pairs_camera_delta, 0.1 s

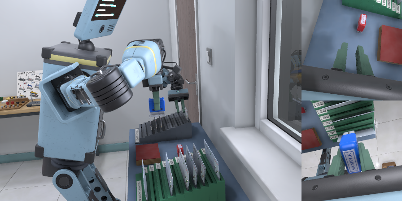R 22 19 1059, 9 95 29, 6 28 -96, 26. L 162 54 1537, 11 87 -49, -99 11 -2, 18. Base. Camera 681, -8 -96 -27

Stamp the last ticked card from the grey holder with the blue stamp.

R: position x=+0 y=+0 z=+0 grip=-26 | L: position x=+6 y=-19 z=+49 rotation rx=+0.1 ry=+0.1 rz=-0.3 | base forward=+0 left=+0 turn_left=+0.0
